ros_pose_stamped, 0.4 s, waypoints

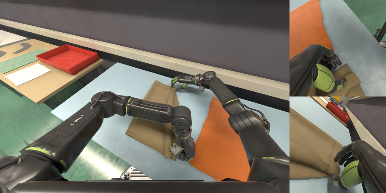R 627 -229 877, 17 33 -93, 44 82 37, 31, tips 15 24 124, 21 70 125, 4 70 125, -12 70 121, -27 72 109. L 198 -145 868, -4 32 -95, 46 85 27, 33, tips 15 -23 124, 21 -70 125, 4 -71 125, -13 -71 122, -28 -73 109. Base. Head 0 49. Camera 102 -2 1377, 66 0 -75, 0 -100 0
right_pose: {position: {x: 0.6268, y: -0.2289, z: 0.8766}, orientation: {x: 0.240, y: 0.952, z: 0.184, w: 0.045}}
right_gripper: {position: 0.0315}
right_thumb: {thumb_x: 0.0152, thumb_y: 0.0236, thumb_z: 0.1240}
right_index: {index_x: 0.0210, index_y: 0.0701, index_z: 0.1252}
right_middle: {middle_x: 0.0040, middle_y: 0.0701, middle_z: 0.1251}
right_ring: {ring_x: -0.0123, ring_y: 0.0696, ring_z: 0.1213}
right_little: {little_x: -0.0272, little_y: 0.0716, little_z: 0.1094}
left_pose: {position: {x: 0.1982, y: -0.1451, z: 0.8682}, orientation: {x: -0.230, y: -0.959, z: -0.156, w: 0.056}}
left_gripper: {position: 0.0327}
left_thumb: {thumb_x: 0.0151, thumb_y: -0.0228, thumb_z: 0.1241}
left_index: {index_x: 0.0213, index_y: -0.0704, index_z: 0.1251}
left_middle: {middle_x: 0.0036, middle_y: -0.0706, middle_z: 0.1249}
left_ring: {ring_x: -0.0129, ring_y: -0.0708, ring_z: 0.1217}
left_little: {little_x: -0.0279, little_y: -0.0727, little_z: 0.1093}
base: {forward: 0.0000, left: 0.0000, turn_left: 0.000}
head: {pan: 0.001, tilt: 0.850}

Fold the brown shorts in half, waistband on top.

right_pose: {position: {x: 0.6121, y: -0.2567, z: 0.8826}, orientation: {x: 0.263, y: 0.956, z: 0.126, w: 0.027}}
right_gripper: {position: 0.0304}
right_thumb: {thumb_x: 0.0152, thumb_y: 0.0238, thumb_z: 0.1240}
right_index: {index_x: 0.0205, index_y: 0.0701, index_z: 0.1251}
right_middle: {middle_x: 0.0040, middle_y: 0.0690, middle_z: 0.1250}
right_ring: {ring_x: -0.0122, ring_y: 0.0697, ring_z: 0.1213}
right_little: {little_x: -0.0270, little_y: 0.0719, little_z: 0.1094}
left_pose: {position: {x: 0.1851, y: -0.1743, z: 0.8739}, orientation: {x: -0.239, y: -0.964, z: -0.089, w: 0.072}}
left_thumb: {thumb_x: 0.0154, thumb_y: -0.0234, thumb_z: 0.1241}
left_index: {index_x: 0.0212, index_y: -0.0705, index_z: 0.1251}
left_middle: {middle_x: 0.0036, middle_y: -0.0707, middle_z: 0.1249}
left_ring: {ring_x: -0.0129, ring_y: -0.0709, ring_z: 0.1216}
left_little: {little_x: -0.0278, little_y: -0.0729, little_z: 0.1093}
head: {pan: 0.003, tilt: 0.850}
